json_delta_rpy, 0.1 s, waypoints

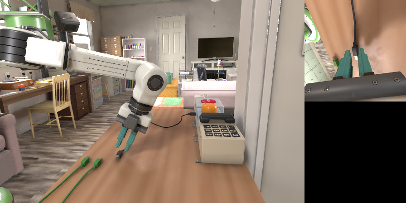R 643 -394 891, -39 17 -91, 82 -38 -42, 18. Base. Camera 583 -979 1171, 25 94 -24, 96 -27 -3

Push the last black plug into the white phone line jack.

{"arm": {"position": {"x": -0.2, "y": 1.2, "z": -11.3}, "rotation": {"roll": 2.6, "pitch": 0.3, "yaw": -1.1}}, "base": {"forward": 0.1, "left": 0.2, "turn_left": 0.0}}
